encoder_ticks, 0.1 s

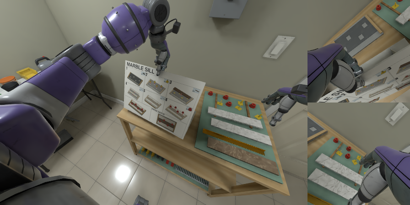R joints 58 36 -17 106 36 -98 23, 543 -253 255, 0 0 -100, 100 0 0, 96, tips 15 -12 123, 21 106 124, 4 106 125, -13 107 122. L joints 96 40 -58 86 71 -104 33, 521 204 310, -41 4 -91, -91 9 42, 0, tips 15 -39 123, 23 -51 125, 6 -52 124, -10 -43 56. Torso joints 497. Base. Head 26 47. Camera 120 35 571, 61 30 -73, 44 -90 0
2713,2452,1851,3255,2453,937,2315,96,15,-12,123,21,106,124,4,106,125,-13,107,122,3139,2501,1393,3028,2861,861,2428,0,15,-39,123,23,-51,125,6,-52,124,-10,-43,56,497,0,0,2048,2346,2580

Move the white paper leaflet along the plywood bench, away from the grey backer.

2712,2452,1850,3255,2453,938,2315,96,15,-12,123,21,106,124,4,106,125,-13,107,122,3150,2553,1381,3017,2903,886,2300,0,19,-69,108,19,-33,116,5,-39,117,-10,-43,56,497,0,0,2048,2345,2580
